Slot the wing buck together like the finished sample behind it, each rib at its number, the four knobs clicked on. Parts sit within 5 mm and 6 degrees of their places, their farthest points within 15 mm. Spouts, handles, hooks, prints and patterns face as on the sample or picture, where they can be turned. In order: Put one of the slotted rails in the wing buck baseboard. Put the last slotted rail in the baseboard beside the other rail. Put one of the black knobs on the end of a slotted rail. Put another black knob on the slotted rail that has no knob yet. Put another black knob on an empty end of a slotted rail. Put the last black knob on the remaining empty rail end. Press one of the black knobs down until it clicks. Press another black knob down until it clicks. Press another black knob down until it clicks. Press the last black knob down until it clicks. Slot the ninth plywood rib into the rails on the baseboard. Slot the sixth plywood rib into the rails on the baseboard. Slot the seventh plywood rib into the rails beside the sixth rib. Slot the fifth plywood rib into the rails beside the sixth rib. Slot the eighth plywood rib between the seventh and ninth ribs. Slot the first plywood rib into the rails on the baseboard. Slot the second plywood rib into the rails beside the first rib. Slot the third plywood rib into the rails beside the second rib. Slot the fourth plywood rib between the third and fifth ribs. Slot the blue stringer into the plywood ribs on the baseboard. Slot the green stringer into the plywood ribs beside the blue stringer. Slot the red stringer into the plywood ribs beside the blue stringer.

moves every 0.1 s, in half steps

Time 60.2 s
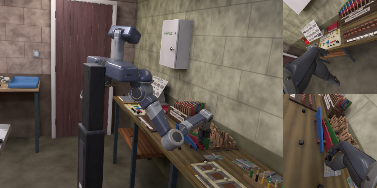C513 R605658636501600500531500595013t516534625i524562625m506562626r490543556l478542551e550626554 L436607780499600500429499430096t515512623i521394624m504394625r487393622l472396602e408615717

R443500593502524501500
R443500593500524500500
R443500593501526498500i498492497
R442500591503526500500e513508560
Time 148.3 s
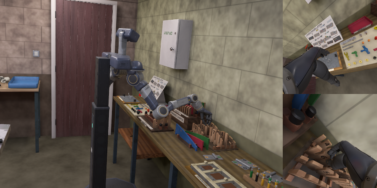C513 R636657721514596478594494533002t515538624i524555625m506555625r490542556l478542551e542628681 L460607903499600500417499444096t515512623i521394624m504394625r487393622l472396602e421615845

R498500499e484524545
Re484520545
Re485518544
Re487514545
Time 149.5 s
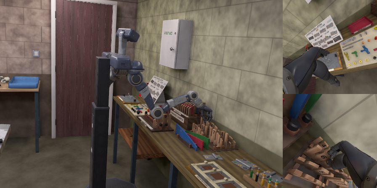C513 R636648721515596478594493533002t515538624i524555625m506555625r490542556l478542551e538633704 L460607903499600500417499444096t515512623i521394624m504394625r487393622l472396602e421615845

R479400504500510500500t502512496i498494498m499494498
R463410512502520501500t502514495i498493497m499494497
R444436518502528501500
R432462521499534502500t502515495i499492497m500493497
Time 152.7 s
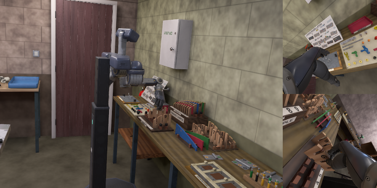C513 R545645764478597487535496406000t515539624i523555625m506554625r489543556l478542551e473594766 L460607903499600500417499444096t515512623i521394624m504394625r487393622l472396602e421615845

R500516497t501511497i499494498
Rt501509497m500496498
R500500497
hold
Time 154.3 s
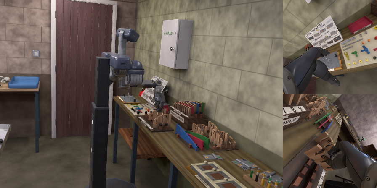C513 R545648763482597485539493408001t515539624i524555626m506554625r489543556l478542551e471596765 L460607903499600500417499444096t515512623i521394624m504394625r487393622l472396602e421615845

R500508497
R498512496
R498514496
R500516497
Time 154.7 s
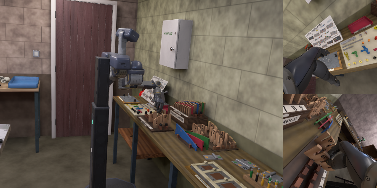C513 R545651763483597484540492409001t515539624i524555625m506554625r489543556l478542551e471598764 L460607903499600500417499444096t515512623i521394624m504394625r487393622l472396602e421615845

R498518499
R500518497t502511496
R500516497t502510497
R500512497t502511496m500495498
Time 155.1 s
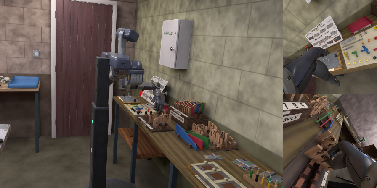C513 R545653763483597484540492409000t514539624i524555625m506554624r489543556l478542551e471599764 L460607903499600500417499444096t515512623i521394624m504394625r487393622l472396602e421615845

R500512497t502512496i499493498
R500510497t503514495i498492497m499494497
hold
hold
hold
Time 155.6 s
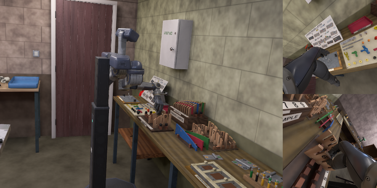C513 R545654763483597484540492408000t513540623i523555625m506554624r489543556l478542551e471600764 L460607903499600500417499444096t515512623i521394624m504394625r487393622l472396602e421615845

hold
R500498497
R500486497
R498476499t502511496i499493497m500495498e496484505
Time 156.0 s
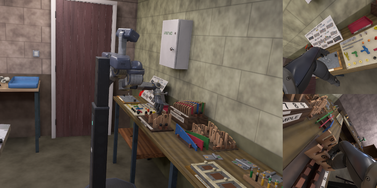C513 R545653763482597484540492409000t515540624i523555626m506554624r489543556l478542551e471600764 L460607903499600500417499444096t515512623i521394624m504394625r487393622l472396602e421615845

R497472498t502513495m500494497e496484505
R495472496i499492497e496484505
R497476498
R498482499
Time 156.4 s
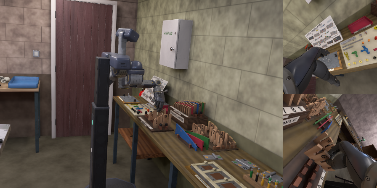C513 R545648763483597484540492409000t515540623i524555626m506554625r489543556l478542551e470596765 L460607903499600500417499444096t515512623i521394624m504394625r487393622l472396602e421615845

hold
R501500496
hold
hold
R497500498
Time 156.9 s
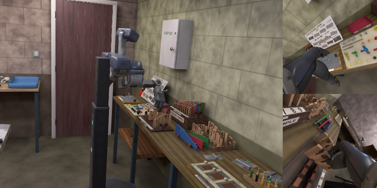C513 R545647763483597484540492409000t515540623i524555626m506554625r489543556l478542551e471596765 L460607903499600500417499444096t515512623i521394624m504394625r487393622l472396602e421615845

hold
hold
R498504499498498499500
R498508499498498496500
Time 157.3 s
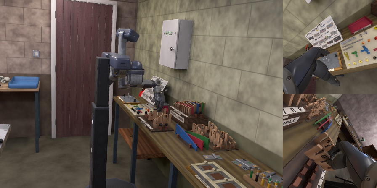C513 R545648763483597483540492409000t515540623i524555626m506554625r489543556l478542551e470597764 L460607903499600500417499444096t515512623i521394624m504394625r487393622l472396602e421615845

R498512499498498496500
R498512499
R500516497
R500518497
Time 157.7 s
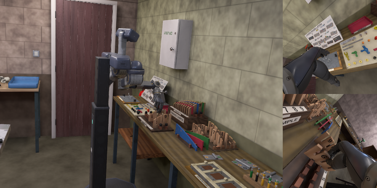C513 R545651763485597482541490409000t515540623i524555626m506554624r489543556l478542551e470599764 L460607903499600500417499444096t515512623i521394624m504394625r487393622l472396602e421615845

R498518496
R497516498
R498516499
R498514499
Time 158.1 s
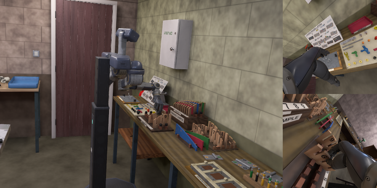C513 R545654763485597482541490409000t515540623i524555626m506554624r489543556l478542551e470600763 L460607903499600500417499444096t515512623i521394624m504394625r487393622l472396602e421615845

R498510496
R498504496
hold
hold
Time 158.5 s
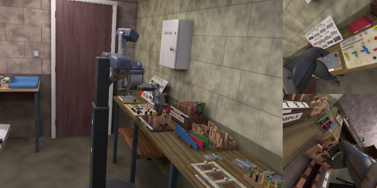C513 R545655763485597482541490409000t515540623i524555626m506554624r489543556l478542551e471601763 L460607903499600500417499444096t515512623i521394624m504394625r487393622l472396602e421615845

hold
R498504499
R497508498
R498506496t501508497i498496498m500497498r500499502l500499501
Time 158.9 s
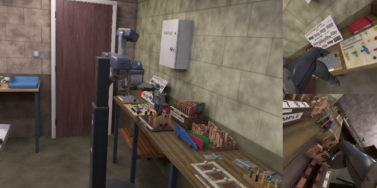C513 R545656763485597482541490409000t515540623i524555626m506554624r489543556l478542551e471601763 L460607903499600500417499444096t515512623i521394624m504394625r487393622l472396602e421615845

Rt501498500i499503499m500504500r500498507l501498505
Rt500491501i500507500m500508501r500498506l501498507
Rt500490501i500507500m500508501l501498506
Rt500489502r500500502l500499504
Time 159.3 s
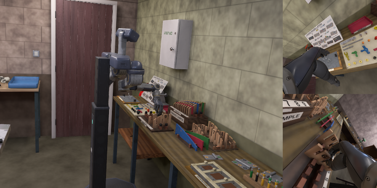C513 R545656763485597482541490409012t515534624i524561625m506561625r490541562l479539557e471601763 L460607903499600500417499444096t515512623i521394624m504394625r487393622l472396602e421615845

Rt500495501i500502500m500502500r500500502l500500502
Rt500499500
Rt500501500r500500502
Rr500500502
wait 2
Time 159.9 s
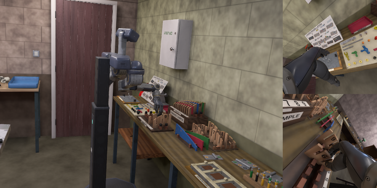C513 R545656763485597482541490409018t515530625i524563625m506563625r490540566l478539559e471601763 L460607903499600500417499444096t515512623i521394624m504394625r487393622l472396602e421615845

R500478497e498484506
R502456497500498500500
R517438488500492500500
R536434475500482500500
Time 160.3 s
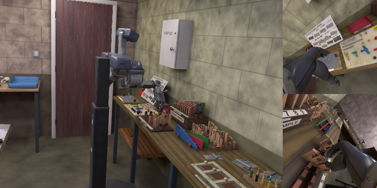C513 R548646762485597482545490411018t515530625i524563625m506563625r490541566l478539559e470598764 L460607903499600500417499444096t515512623i521394624m504394625r487393622l472396602e421615845

R558456463499474502500e511494506
R571482455497468500500e516502505
R576496452498464499500
R575500449498464499500
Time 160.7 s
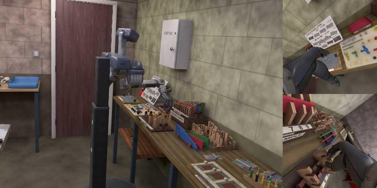C513 R564642752490597477565489425018t515530625i524563625m506563625r490541566l478539559e474598765 L460607903499600500417499444096t515512623i521394624m504394625r487393622l472396602e421615845

R575500446498464499500
R576500445500464500500e529508504
R577500440501464498500e535502506
R577502437500464497500e542502507
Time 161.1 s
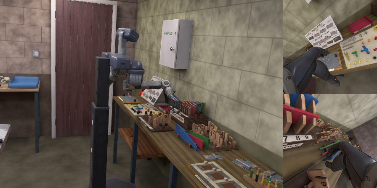C513 R581642740496597475583489445018t515530625i524563625m506563625r490541566l478539559e481600766 L460607903499600500417499444096t515512623i521394624m504394625r487393622l472396602e421615845

R579502434498464499500e551500508
R577500433498464499500e563492509
R576500432501464498500
R575502429501466498500
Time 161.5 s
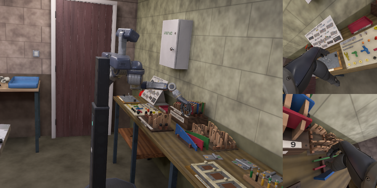C513 R598642726503596474595489469018t515530625i524563625m506563625r490541566l478539559e495598768 L460607903499600500417499444096t515512623i521394624m504394625r487393622l472396602e421615845

R572500424500468497500
R570500423500468497500
R569500421501468496500
R569500421501470496500
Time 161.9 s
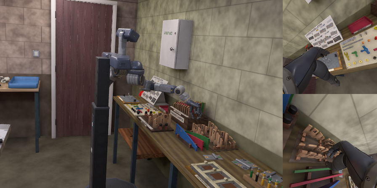C513 R614642709510596474599487492018t515530625i524563625m506563625r490541566l478539559e516598765 L460607903499600500417499444096t515512623i521394624m504394625r487393622l472396602e421615845

R567500420501472498500e601516448
R565502419501472498500e601512438
R565500419501470498500e597510430
R565502419501470498500e591508421
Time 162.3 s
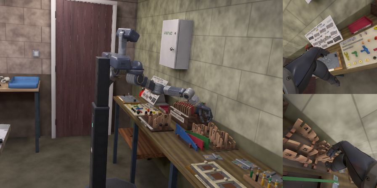C513 R629642692515596477598488514018t515530625i524563625m506563625r490541566l478539559e538601752 L460607903499600500417499444096t515512623i521394624m504394625r487393622l472396602e421615845

R564502421500472497500e586498415
R560504423500474497500
R549518437501478498500
R533534455501484498500
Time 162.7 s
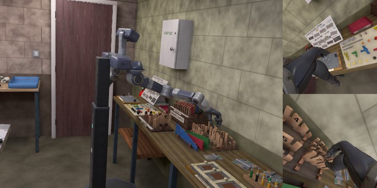C513 R641645677520596480594487531018t515530625i524563625m506563625r490541566l478539559e554600733 L460607902499600500417499444096t515512623i521394624m504394625r487393622l472396602e421615845

R517536478501492498500
R504528491
R498516499
hold
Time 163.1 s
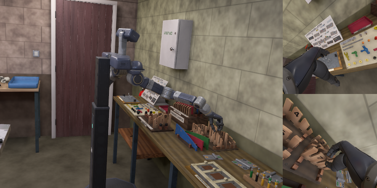C513 R643650675521596480593486533018t515530625i524563625m506563625r490541566l478539559e556603728 L460607903499600500417499444096t515512623i521394624m504394625r487393622l472396602e421615845

hold
R500500497
hold
hold
hold
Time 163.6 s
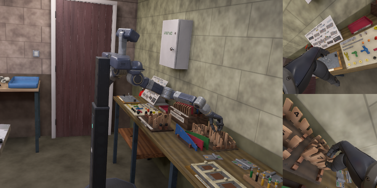C513 R643650675521596480594486533018t515530625i524563625m506563625r490541566l478539559e556603728 L460607902499600500417499444096t515512623i521394624m504394625r487393622l472396602e421615845

R497510498
R498522496e498506496
R498526496e498506496
R498522496e498508496
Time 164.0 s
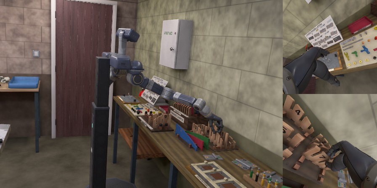C513 R643654675521596480594486533018t515530625i524563625m506563625r490541566l478539559e555604727 L460607903499600500417499444096t515512623i521394624m504394625r487393622l472396602e421615845

R498514496e498506499
hold
hold
Rt500505500i500496500m500496500
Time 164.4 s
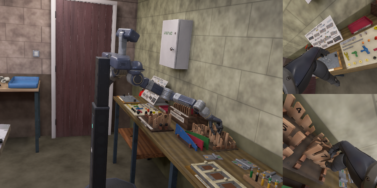C513 R643656675521596480594486533018t515530625i524563625m506563625r490541566l478539559e555605727 L460607903499600500417499444096t515512623i521394624m504394625r487393622l472396602e421615845

Rt500506500
Rt500506500i500495500m500495500
Rt500505500i500495500m500495500
Rt500505500i500495500m500495500
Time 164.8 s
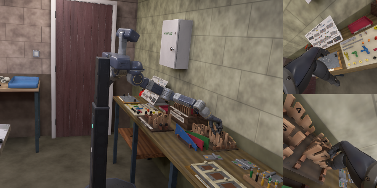C513 R643656675521596480594486533006t515537625i524558625m506558625r490541566l478539559e555605727 L460607903499600500417499444096t515512623i521394624m504394625r487393622l472396602e421615845

Rt500502500i500495500m500495500
Rt500504498i500499499m500499499
Rt501511496i499497498m500497498r500500499l501500499
Rt502517494i498495498m499495497r500500497l501500497
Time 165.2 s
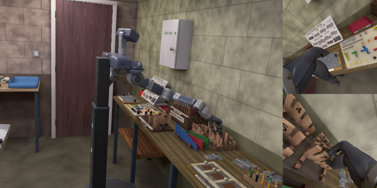C513 R643656675521596480594486533003t515538624i524556625m506556625r490541565l478539559e555605727 L460607903499600500417499444096t515512623i521394624m504394625r487393622l472396602e421615845

Rt502517494i498493498m499493497
Rt501511496i499495498m500495497r500500497
Rm500495498r500500497l501500498
Rl501501498
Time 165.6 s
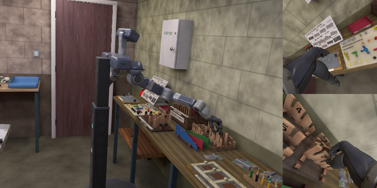C513 R643656675521596480594486533001t515540624i523556625m506556625r490540562l479539556e555605727 L460607903499600500417499444096t515512623i521394624m504394625r487393622l472396602e421615845

Rr500500497l500500498
Rt501510497r500501497l500500498
R498494499
R498476499r500501497l500501498
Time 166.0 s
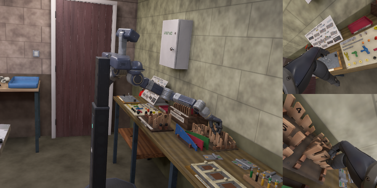C513 R643655675521596480594486533002t515540624i524556625m506556625r490541558l479540553e555605727 L460607902499600500417499444096t515512623i521394624m504394625r487393622l472396602e421615845

R498450499
R497422500e510462513
R494402505500502500500r500501499l500501499e510452520
R479402522500508500500t501512496i499494498m500495497e492462541
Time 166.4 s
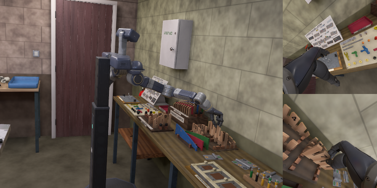C513 R643640675521596480594486532002t515540624i524556625m506556625r490542557l478541552e557598730 L460607902499600500417499444096t515512623i521394624m504394625r487393622l472396602e421615845

R461416543500516500500t501513495m500494497r500502499e472472564
R445444564500524500500t501515494i499493497m499493496e447486585
R435468577499528502500m499493497
R429484582499530502500
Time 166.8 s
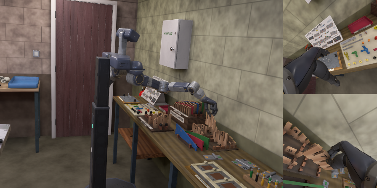C513 R632627689518596477598486517000t515541624i524556625m506556625r490543556l478542551e546595747 L460607903499600500417499444096t515512623i521394624m504394625r487393622l472396602e421615845

R427490581500532503500e401508579
R429492579500532503500e396504569
R429490579500532500500e391502559
R427492578500534500500
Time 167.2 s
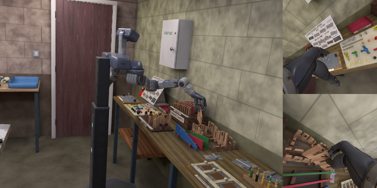C513 R616624707512596474599486493000t516541624i524556625m506556625r490543556l478542551e523596762 L460607903499600500417499444096t515512623i521394624m504394625r487393622l472396602e421615845

R424492578500534503500
R423492577500536503500
R422492574499536502500
R423492573499536502500e419512505
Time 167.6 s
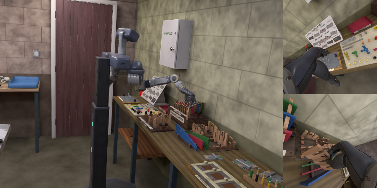C513 R599623724504596472594487468000t516541624i524556625m506556625r490543556l478542551e501599767 L460607903499600500417499444096t515512623i521394624m504394625r487393622l472396602e421615845

R421492569499538502500e432506501
R421494566499540502500e444504498
R421496559500540500500e452500497
R422496551502538501500e462498497
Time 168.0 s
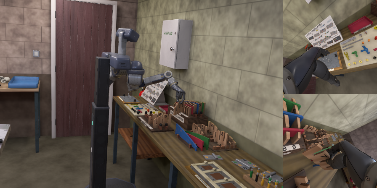C513 R581621739496596472580487442000t516541624i524556625m506556625r490543556l478542551e488600767 L460607903499600500417499444096t515512623i521394624m504394625r487393622l472396602e421615845

R424496545500538503500e471496498
R424498538500538503500e476494499
R426500532500538503500e476492499
R428502529500538503500e476482502
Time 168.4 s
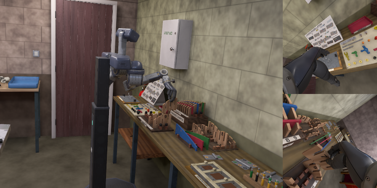C513 R564621748488596476561488422000t516541624i524556625m506556625r490543556l478542551e481600766 L460607903499600500417499444096t515512623i521394624m504394625r487393622l472396602e421615845

R430506527499538502500e472464507
R436520525500534500500e465456506
R444536521502528501500e469460504
R462548514500518503500e478466503
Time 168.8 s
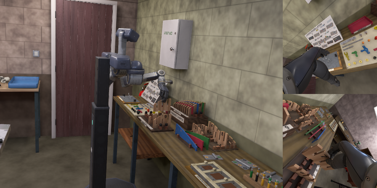C513 R550625754482596480539488409000t516541624i524556625m506556625r490543556l478542551e474592767 L460607903499600500417499444096t515512623i521394624m504394625r487393622l472396602e421615845

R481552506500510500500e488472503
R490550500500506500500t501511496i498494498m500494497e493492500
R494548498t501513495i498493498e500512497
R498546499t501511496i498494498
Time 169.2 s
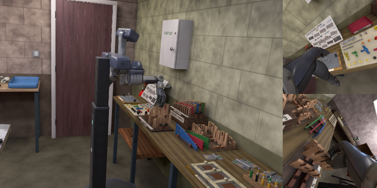C513 R547637755480596480534488407001t516541624i524556625m506556625r490543556l478542551e473590767 L460607903499600500417499444096t515512623i521394624m504394625r487393622l472396602e421615845

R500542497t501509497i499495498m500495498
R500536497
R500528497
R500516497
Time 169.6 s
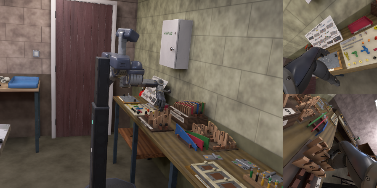C513 R548645755480596480534488407000t516541624i523556625m507555625r490543556l478542551e473594766 L460607903499600500417499444096t515512623i521394624m504394625r487393622l472396602e421615845

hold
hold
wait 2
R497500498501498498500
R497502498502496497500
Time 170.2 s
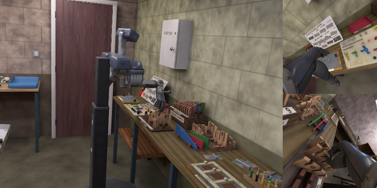C513 R548646755481596481535488407000t516541624i523556625m507555625r490543556l478542551e473595766 L460607903499600500417499444096t515512623i521394624m504394625r487393622l472396602e421615845

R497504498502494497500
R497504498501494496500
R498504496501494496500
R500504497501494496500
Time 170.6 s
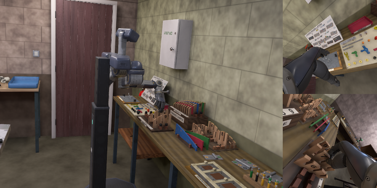C513 R547647755485597481538488408000t516541624i523556625m507555625r490543556l478542551e470596764 L460607903499600500417499444096t515512623i521394624m504394625r487393622l472396602e421615845

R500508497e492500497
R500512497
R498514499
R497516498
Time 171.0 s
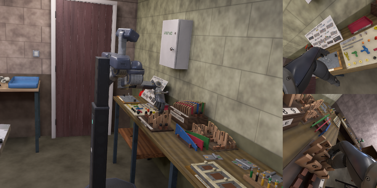C513 R548649755486597480540487409000t516541624i523556625m507555625r490543556l478542551e469597764 L460607903499600500417499444096t515512623i521394624m504394625r487393622l472396602e421615845

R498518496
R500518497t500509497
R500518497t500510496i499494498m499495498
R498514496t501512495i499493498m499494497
